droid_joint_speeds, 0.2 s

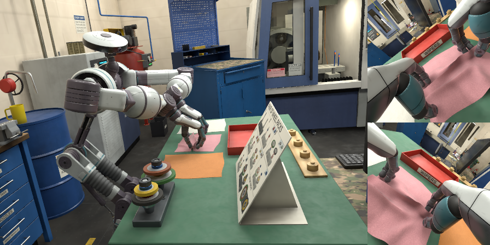R joints -29 106 43 137 45 -58 77, 581 -294 26, 0 0 -100, 100 1 0, 15, tips 22 41 153, 30 76 155, 5 75 155. L joints 116 24 -97 126 43 -85 92, 582 -110 21, 1 0 -100, -97 23 -1, 63, tips 21 -16 153, 30 -99 155, 6 -99 155. Torso joints 387. Base. Camera 668 -1687 546, -9 96 -28, 99 6 -11

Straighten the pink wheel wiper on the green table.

[0.00, 0.00, 0.00, 0.00, 0.00, 0.00, 0.00, 0.85, -0.001, -0.007, -0.001, 0.000, 0.011, 0.000, 0.000, 0.009, 0.000, 0.00, 0.00, 0.00, 0.00, 0.00, 0.00, 0.00, 0.48, 0.006, -0.004, 0.001, 0.000, 0.000, 0.000, 0.005, 0.000, -0.002, 0.000, 0.000, 0.000, 0.00]
